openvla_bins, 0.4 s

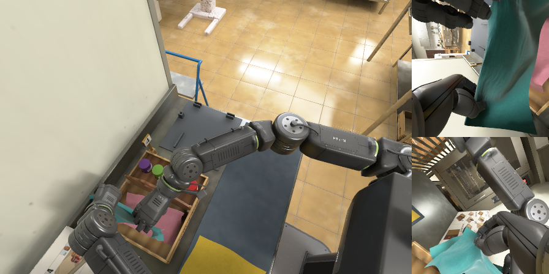R -153 234 569, -39 64 66, -46 48 -74, 0, tips 14 39 101, 17 50 105, 4 46 104, -11 43 102, -23 45 92. L -301 190 625, -66 29 70, -37 68 -63, 0, tips 14 -39 102, 18 -49 105, 3 -48 104, -10 -45 102, -23 -46 92. Base. Camera 857, -3 -52 -85

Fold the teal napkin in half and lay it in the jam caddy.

129 144 154 128 128 128 0 128 128 128 128 128 128 128 128 128 128 128 128 128 128 128 129 144 154 128 128 128 0 128 128 128 128 128 128 128 128 128 128 128 128 128 128 128 128 128 128
